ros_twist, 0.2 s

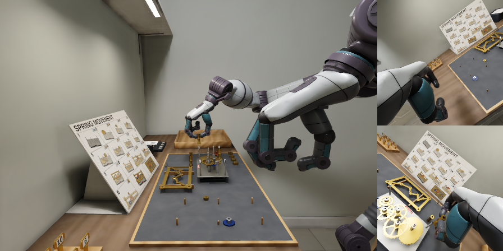R 783 -156 132, 0 -1 -100, 98 19 0, 2, tips 24 40 133, 27 70 136, 9 56 79. L 638 473 211, 0 0 -100, -100 8 1, 19, tips 24 -31 133, 25 -85 135, 9 -55 93. Base. Camera 794 851 357, 3 -99 -16, -100 -2 -3

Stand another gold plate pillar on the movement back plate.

right_twist: {linear: {x: -0.008, y: 0.025, z: -0.016}, angular: {x: -0.07, y: -0.21, z: 0.00}}
right_gripper: {position: 0.000}
right_thumb: {thumb_x: 0.000, thumb_y: 0.000, thumb_z: 0.000}
right_index: {index_x: 0.000, index_y: 0.000, index_z: 0.000}
right_middle: {middle_x: 0.000, middle_y: 0.000, middle_z: 0.000}
left_twist: {linear: {x: 0.000, y: 0.000, z: 0.000}, angular: {x: 0.00, y: 0.00, z: 0.00}}
left_gripper: {position: 0.019}
left_thumb: {thumb_x: 0.000, thumb_y: 0.000, thumb_z: 0.000}
left_index: {index_x: 0.000, index_y: 0.000, index_z: 0.000}
left_middle: {middle_x: 0.000, middle_y: 0.000, middle_z: 0.000}
cmd_vel: {linear: {x: 0.000, y: 0.000}, angular: {z: 0.00}}
